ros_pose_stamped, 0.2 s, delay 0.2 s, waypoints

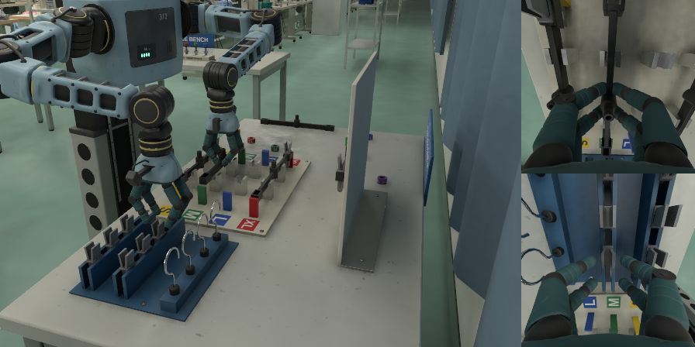R 453 -404 85, 0 -1 -100, -98 -17 0, 31, tips 19 -24 131, 19 24 131, -19 23 131, -19 -24 131. L 376 -66 70, 0 0 -100, 98 20 0, 2, tips 19 10 129, 19 -8 130, -19 -9 130, -19 9 130. Base. Camera 1000 -1007 523, -44 80 -40, 88 48 0
right_pose: {position: {x: 0.4525, y: -0.4042, z: 0.0851}, orientation: {x: 0.766, y: -0.642, z: 0.002, w: 0.003}}
right_gripper: {position: 0.0314}
right_thumb: {thumb_x: 0.0186, thumb_y: -0.0239, thumb_z: 0.1309}
right_index: {index_x: 0.0186, index_y: 0.0238, index_z: 0.1310}
right_middle: {middle_x: -0.0186, middle_y: 0.0232, middle_z: 0.1306}
right_ring: {ring_x: -0.0186, ring_y: -0.0237, ring_z: 0.1307}
left_pose: {position: {x: 0.3762, y: -0.0657, z: 0.0700}, orientation: {x: -0.631, y: -0.776, z: 0.001, w: 0.001}}
left_gripper: {position: 0.0018}
left_thumb: {thumb_x: 0.0185, thumb_y: 0.0105, thumb_z: 0.1294}
left_index: {index_x: 0.0186, index_y: -0.0076, index_z: 0.1302}
left_middle: {middle_x: -0.0186, middle_y: -0.0088, middle_z: 0.1301}
left_ring: {ring_x: -0.0186, ring_y: 0.0093, ring_z: 0.1300}
base: {forward: 0.0000, left: 0.0000, turn_left: 0.000}

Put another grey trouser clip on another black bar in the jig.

right_pose: {position: {x: 0.4519, y: -0.4040, z: 0.0680}, orientation: {x: 0.769, y: -0.639, z: -0.002, w: -0.001}}
right_gripper: {position: 0.0098}
right_thumb: {thumb_x: 0.0186, thumb_y: -0.0132, thumb_z: 0.1310}
right_index: {index_x: 0.0186, index_y: 0.0133, index_z: 0.1311}
right_middle: {middle_x: -0.0186, middle_y: 0.0134, middle_z: 0.1306}
right_ring: {ring_x: -0.0186, ring_y: -0.0134, ring_z: 0.1307}
left_pose: {position: {x: 0.3769, y: -0.0656, z: 0.0586}, orientation: {x: -0.635, y: -0.773, z: 0.000, w: 0.001}}
left_gripper: {position: 0.0000}
left_thumb: {thumb_x: 0.0185, thumb_y: -0.0052, thumb_z: 0.1222}
left_index: {index_x: 0.0186, index_y: 0.0172, index_z: 0.1157}
left_middle: {middle_x: -0.0186, middle_y: 0.0159, middle_z: 0.1157}
left_ring: {ring_x: -0.0186, ring_y: -0.0155, ring_z: 0.1157}
base: {forward: 0.0000, left: -0.0002, turn_left: 0.000}
